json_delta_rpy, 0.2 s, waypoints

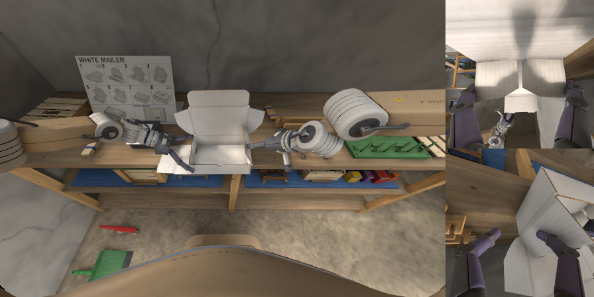R 446 -138 110, 57 30 -76, -30 94 15, 62, tips 0 -42 146, 0 37 146. L 452 114 48, 0 -85 -53, 100 0 0, 126, tips 0 84 141, 0 -80 143. Base. Head 0 52. Camera 99 0 532, 61 0 -79, 0 -100 0

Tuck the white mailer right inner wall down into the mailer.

{"right": {"position": {"x": -5.4, "y": 8.4, "z": -4.9}, "rotation": {"roll": 5.2, "pitch": 5.9, "yaw": -6.3}, "grip": 0.55, "thumb": {"thumb_x": 0.0, "thumb_y": 0.1, "thumb_z": 0.0}, "index": {"index_x": 0.0, "index_y": 6.4, "index_z": 0.8}}, "left": {"position": {"x": -0.8, "y": -1.0, "z": -1.4}, "rotation": {"roll": 0.0, "pitch": -0.1, "yaw": -0.1}, "thumb": {"thumb_x": 0.0, "thumb_y": -7.5, "thumb_z": 4.2}, "index": {"index_x": 0.0, "index_y": 8.5, "index_z": 4.0}}, "base": {"forward": 0.1, "left": 0.0, "turn_left": 0.0}}
